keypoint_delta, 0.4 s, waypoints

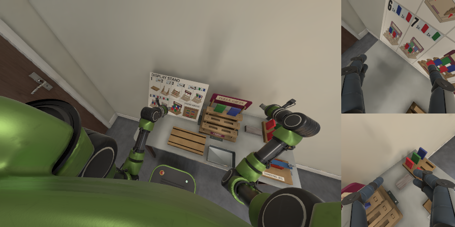R 561 542 328, 57 71 40, 60 -2 -80, 63, tips 0 -41 145, 12 40 147, -12 40 146. L -79 696 447, -17 82 54, 95 0 30, 126, tips 0 75 145, 12 -74 147, -12 -74 147. Base. Camera 808, 0 86 52, 100 0 0

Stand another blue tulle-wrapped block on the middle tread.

R614546528572493438496494415t500500500i500500500m500500500 L500500500500500500500500500 B500500500
